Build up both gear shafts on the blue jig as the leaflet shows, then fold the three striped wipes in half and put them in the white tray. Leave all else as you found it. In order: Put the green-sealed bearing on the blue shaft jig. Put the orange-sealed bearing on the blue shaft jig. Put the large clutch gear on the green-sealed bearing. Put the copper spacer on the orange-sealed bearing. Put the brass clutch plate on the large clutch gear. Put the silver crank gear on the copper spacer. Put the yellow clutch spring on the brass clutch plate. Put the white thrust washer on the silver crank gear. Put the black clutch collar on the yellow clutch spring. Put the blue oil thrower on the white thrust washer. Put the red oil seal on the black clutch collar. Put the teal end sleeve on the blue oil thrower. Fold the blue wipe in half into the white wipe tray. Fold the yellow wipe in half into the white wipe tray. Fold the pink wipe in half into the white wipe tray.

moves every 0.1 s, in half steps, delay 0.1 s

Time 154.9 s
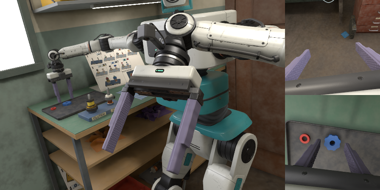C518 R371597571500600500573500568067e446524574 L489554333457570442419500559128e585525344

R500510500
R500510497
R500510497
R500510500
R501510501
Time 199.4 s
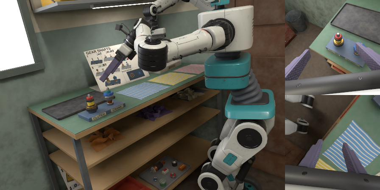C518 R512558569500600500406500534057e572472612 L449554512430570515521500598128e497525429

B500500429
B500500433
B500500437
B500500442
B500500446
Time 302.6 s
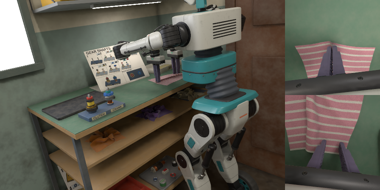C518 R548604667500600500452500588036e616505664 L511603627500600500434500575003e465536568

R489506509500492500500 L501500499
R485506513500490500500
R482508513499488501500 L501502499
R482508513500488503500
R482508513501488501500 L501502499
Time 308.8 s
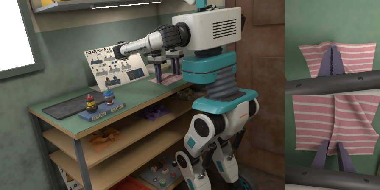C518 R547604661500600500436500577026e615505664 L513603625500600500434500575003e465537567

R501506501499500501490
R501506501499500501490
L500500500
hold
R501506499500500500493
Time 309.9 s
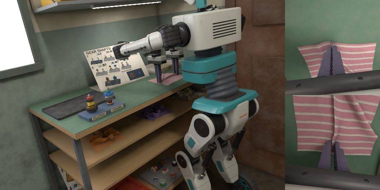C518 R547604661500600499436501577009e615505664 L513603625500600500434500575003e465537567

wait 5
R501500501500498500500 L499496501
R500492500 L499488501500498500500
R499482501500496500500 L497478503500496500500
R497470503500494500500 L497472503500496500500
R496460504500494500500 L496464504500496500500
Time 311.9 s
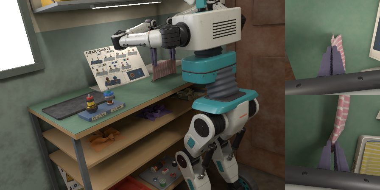C518 R543574668498600506428495569009e617492660 L508573632498600505428495569003e465521570

R489456520506500503500 L491456519506500503500e503464500
R492460517506500503500e498478490 L492462517506500503500e501460499
R493466513506500503500 L492468514504500501500e503472500
R495478509 L496476510503500500500e500484497
R496488507 L497488506503500500500
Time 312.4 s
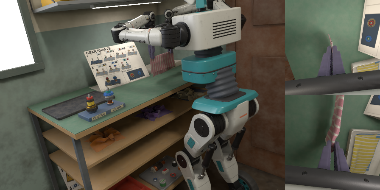C518 R540563672496599511428490569009e617488658 L506563637496599510428490569003e466513570

L497494503501500501500
hold
hold
R500500500
hold
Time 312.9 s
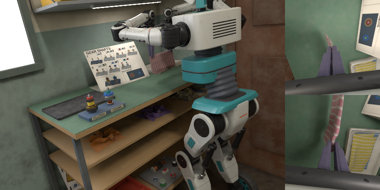C518 R540562673496599511428490569009e617488658 L505561637496599511428489569003e466512570

hold
hold
hold
hold
hold
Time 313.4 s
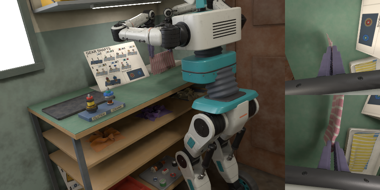C518 R540562673496599511428490569009e617488658 L505561637496599511428489569003e466512570

hold
hold
hold
hold
hold
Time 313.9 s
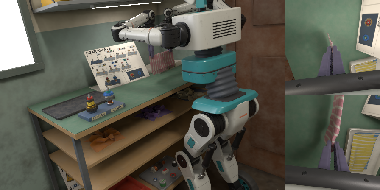C518 R540562673496599511428490569009e617488658 L505561637496599511428489569003e466512570

hold
hold
hold
hold
hold
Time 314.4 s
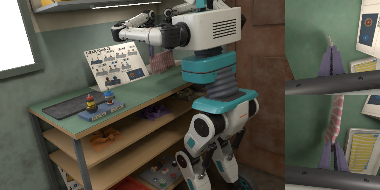C518 R540562673496599511428490569009e617488658 L505561637496599511428489569003e466512570

hold
L500500503
R500500508503500500500 L500500508503500500500
R499498521506500503500 L499500518504500501500
R497498533507500504500 L498498531507500504500
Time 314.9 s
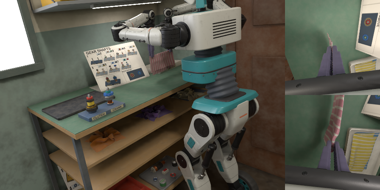C518 R540562674496599512428489568009e617488658 L505561639496599512428488569003e467512571

R497498544509500505500 L498498542511500505500
R497498555510500507500 L499498554514500505500
R495494564513500510500 L498498561516500504500
R495496567513500510500 L498496564517500505500
R495496567514500508500 L496496565516502507500
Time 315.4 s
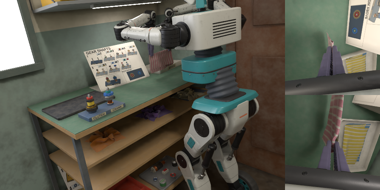C518 R539561689489597521429477567009e620490659 L505561653492597524429478567003e471512576

R495496567514500508500 L496498565516502507500
R493496565513498510500 L495498564517500505500
R493498565513498510500 L496498562517500505500
R493498565513500510500 L496498562517500505500
R493498565513500510500 L495500564517500508500
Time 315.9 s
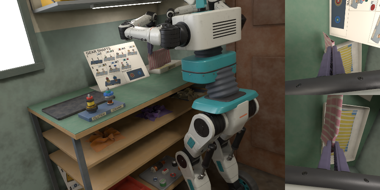C518 R537560707481593533431464562009e621493661 L504560671486592538431464563003e477513581

R492498567513500512500 L493500565517502511500
R492500567515500514500 L493500565517504511500
R491500565515498514500 L493500562519502509500
R489500564515498514500 L493500562517502511500
R491502565513500515500e500516506 L492502564517502511500
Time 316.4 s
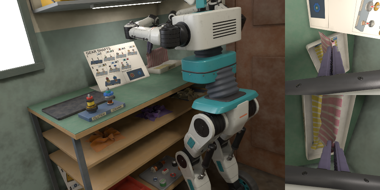C518 R535560726470585544436448556009e622498663 L502560688479583552436448557003e484514587

R492502567513500515500 L492502564517502511500
R489502564515498514500 L492502561517504511500
R492500564515498514500 L492502561517504511500
R492500564513500515500 L491502563517502511500
R491502565513500515500 L492502564517502511500
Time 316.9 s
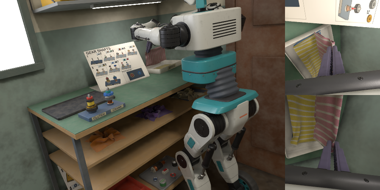C518 R532561744459574553443433548008e621505665 L500561706473572564444434550003e494517593

R488504563515500514500 L492504561517502511500
R485512551513500512500 L487512551516502509500
R481520540510500510500 L481522540513502510500
R481524529507500510500 L480526528509500508500
R484524517506500508500 L484524517507500507500
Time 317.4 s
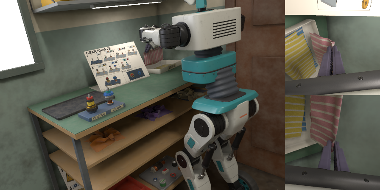C518 R527565758450562560452422540008e615515665 L495565721467559574452422541003e504523597

R489518512504500504500 L490516510506500505500
R492510506 L492512506
R496504502501500501500
hold
L500498500
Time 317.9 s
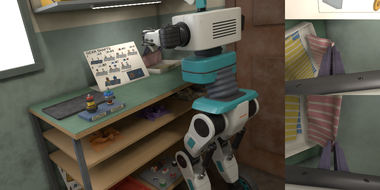C518 R525568760448559562454420538008e613517665 L494568722466556575454420539003e506526597

hold
R500500500
hold
hold
hold
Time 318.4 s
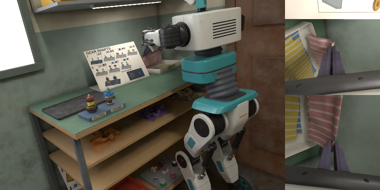C518 R526568760448559562454420538008e613517665 L494568722466556575454420539003e506525597

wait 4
R501506499499500499500 L503506497
R504514496497500497500 L505514494499500499500
R508520494496500496500 L507520493497500497500
R511524491496500496500 L511524491496500496500
R514526488496500496500 L514526488496500496500
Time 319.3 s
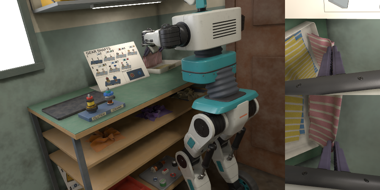C518 R527572759450562560452422540008e614518666 L495572721467558574452422540003e505527597

R515524487494500495500 L514524485494500495500
R517522485493500490500 L517522485494500492500
R519522485491500489500 L519522485493498490500
R521520484493500490500 L519522482490498490500
R519520482493500490500 L521520484491500492500
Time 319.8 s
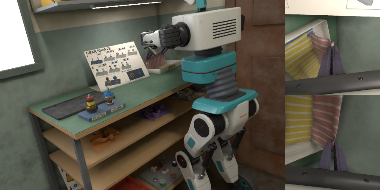C518 R532578755455570556446429545008e616518666 L500578717471565570446429545003e503528596

R519520482491500492500 L519518482491500492500
R519520482491500492500 L519520482491498492500
R521520484493500490500 L519520482491498492500
R521520484493500490500 L521520484491500492500
R519518482491500492500 L519520482491500492500
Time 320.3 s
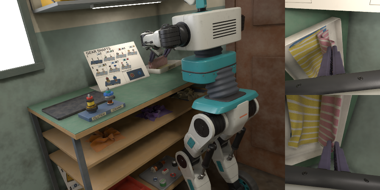C518 R537583750461576551441436550009e618517666 L505583712475572565441436549003e503529596

R519520482493500490500 L521520484491500492500
R521520484493500490500 L519520485491498492500
R519520485493500490500 L519520482491498492500
R519520482491500492500 L521520484491500492500
R519520482491500492500 L518520484491500492500
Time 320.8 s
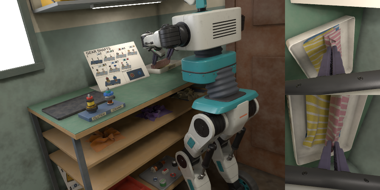C518 R542589746468583545436446554009e619517666 L511589708481579558436445553003e503531596

R521520484493500490500 L519520482491500492500
R521520484493500490500 L521520484491500492500
R518518484493500490500 L518518484491498492500
R517518485491500492500 L519518485493498493500
R514514488494500495500 L514514488494500495500
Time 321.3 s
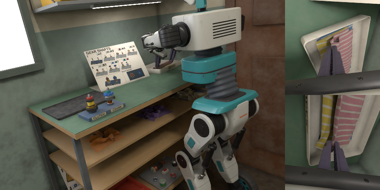C518 R548594741475589539431455557009e619518666 L516594703487585552431455557003e504532596

R511510491497500494500 L511510491496500496500
R508508494 L507508493497500497500
R504506496497500497500 L504506496497500497500
L501502499
R500500500
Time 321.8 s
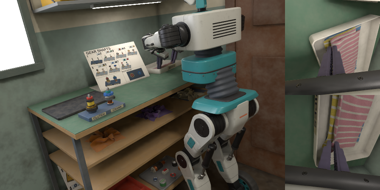C518 R550597739478591536430460559009e619518666 L518597701490587549430459558003e505533596

L500500500
hold
R500500500501500501516 L500500500500500500516
R501500499e503488500 L501500499
R504498498e503490500 L503500497
L501498499
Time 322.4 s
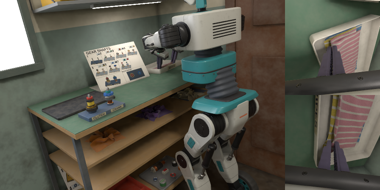C518 R551596739478590537430459559025e620516666 L519597701490587549430459558003e505533596

R501498499 L501496499
R501496499
hold
hold
hold
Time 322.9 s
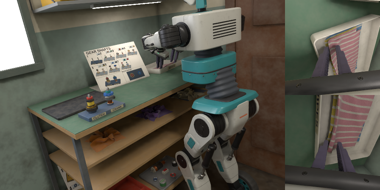C518 R551596739478590536430459559025e621516666 L519596701490587549430459558019e504533596

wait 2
R500494500 L500492500
R500484500499500499500 L500482500500500500504
R500472500 L500470500499500499500
R500462497499500499504 L500462497497500497509
R497454489499500499500 L497456489496500499500
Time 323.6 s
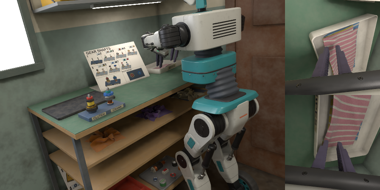C518 R551590739479591536430460559025e621514666 L519590701491587548429460559019e504530596

R489452476497500497509 L489450476494500500515
R482458461494500495500 L480458460490498499500
R476468447493502493506 L473470447487498499505
R476476441491502495500 L470478441486500498500
R477478440491502495505 L471478440487500496506
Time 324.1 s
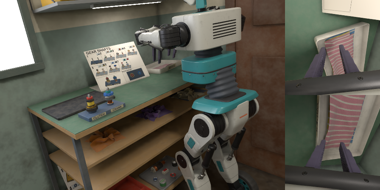C518 R546580727483593531429467561040e619506665 L513580689491591540429466562039e493524592

R475478438491502495500 L473478439489500498500
R475478438493502493505 L470478439487500499505
R480480437493500493500 L473480439486500498500
R481482435491500495505 L477482437486500498505
R485482434490502496500 L480484434487500499500
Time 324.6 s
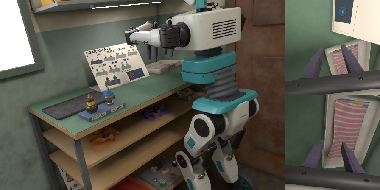C518 R540574710489596525428475564055e616500663 L506574672493595529428475565055e480520585

R488486431490502496504 L481486433489500498504
R491488431491502495500 L484488433489500498500
R492490432493502496505 L488490434490502499505
R495490432493502496500e497478492 L491492431490502499500
R496490431493504496503e494478492 L489492432489502498503
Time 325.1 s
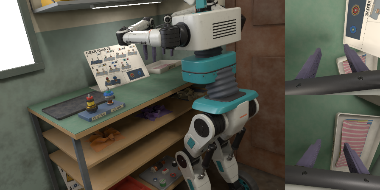C518 R538570691493598518428483567064e615495661 L502571653494598520429482568064e469519575

R495492432491502497500e493484493 L491492437489502498500
R495492441491502497503 L491492442490502499500
R497494451493502496500 L491494451493502499500
R497494459 L495496462493500499503
R498496473496500499500 L496498472
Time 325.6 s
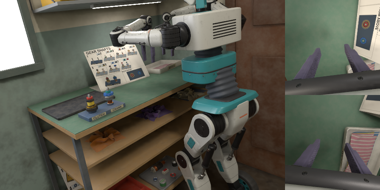C518 R536568674496599512429489570070e613491659 L500569637496599512429488570070e463518567

R500498486 L499496483496500499500
R498500493 L498498493
R500500497
hold
hold
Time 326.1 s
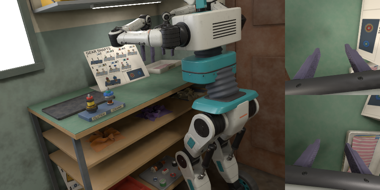C518 R536568673496599511429490570070e613491659 L499568636497599511429490570070e463518566

hold
R500500500
hold
hold
hold
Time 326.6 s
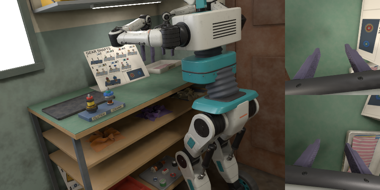C518 R536568673496599511429490570070e613491659 L499568636497599511429490570070e463518566

hold
hold
hold
hold
hold
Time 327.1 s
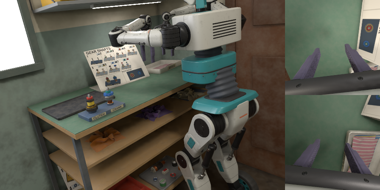C518 R536568673496599511429490570070e613491659 L499568636497599511429490570070e463518566

done
